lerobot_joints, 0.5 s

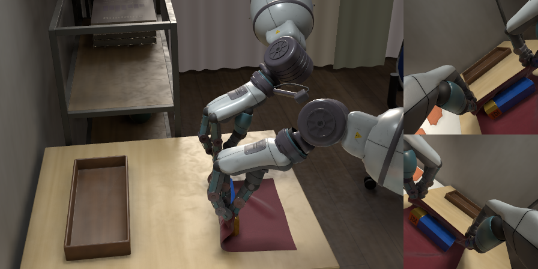R joints 94 10 -111 99 21 -65 98, 656 222 88, 21 7 -98, 93 31 22, 0, tips 21 47 154, 29 63 155, 6 59 154. L joints 12 52 -7 116 27 -55 33, 628 417 91, 21 1 -98, -98 -4 -21, 0, tips 22 -49 155, 30 -65 156, 6 -61 155. Torso joints 534. Camera 615 1312 757, 6 -87 -49, -100 -6 -2
{"right_j1.pos": 94.0, "right_j2.pos": 9.8, "right_j3.pos": -111.5, "right_j4.pos": 98.5, "right_j5.pos": 21.1, "right_j6.pos": -65.5, "right_j7.pos": 97.6, "right_grip.pos": 0, "right_thumb_x.pos": 20.7, "right_thumb_y.pos": 46.7, "right_thumb_z.pos": 153.8, "right_index_x.pos": 29.5, "right_index_y.pos": 63.0, "right_index_z.pos": 154.8, "right_middle_x.pos": 5.8, "right_middle_y.pos": 59.4, "right_middle_z.pos": 154.0, "left_j1.pos": 11.7, "left_j2.pos": 51.8, "left_j3.pos": -6.8, "left_j4.pos": 115.5, "left_j5.pos": 26.6, "left_j6.pos": -54.5, "left_j7.pos": 32.7, "left_grip.pos": 0, "left_thumb_x.pos": 21.8, "left_thumb_y.pos": -49.5, "left_thumb_z.pos": 154.7, "left_index_x.pos": 29.9, "left_index_y.pos": -65.4, "left_index_z.pos": 155.6, "left_middle_x.pos": 6.1, "left_middle_y.pos": -61.4, "left_middle_z.pos": 155.0, "t1.pos": 533.8}

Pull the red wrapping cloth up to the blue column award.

{"right_j1.pos": 88.1, "right_j2.pos": 11.0, "right_j3.pos": -115.3, "right_j4.pos": 103.9, "right_j5.pos": 0.1, "right_j6.pos": -73.8, "right_j7.pos": 107.3, "right_grip.pos": 0, "right_thumb_x.pos": 22.7, "right_thumb_y.pos": 60.6, "right_thumb_z.pos": 148.8, "right_index_x.pos": 29.5, "right_index_y.pos": 56.4, "right_index_z.pos": 151.8, "right_middle_x.pos": 6.0, "right_middle_y.pos": 59.0, "right_middle_z.pos": 152.5, "left_j1.pos": -3.0, "left_j2.pos": 44.3, "left_j3.pos": 1.0, "left_j4.pos": 119.3, "left_j5.pos": 10.9, "left_j6.pos": -39.3, "left_j7.pos": 35.6, "left_grip.pos": 0, "left_thumb_x.pos": 22.7, "left_thumb_y.pos": -65.0, "left_thumb_z.pos": 149.2, "left_index_x.pos": 29.4, "left_index_y.pos": -57.7, "left_index_z.pos": 152.0, "left_middle_x.pos": 6.1, "left_middle_y.pos": -59.2, "left_middle_z.pos": 153.0, "t1.pos": 533.6}
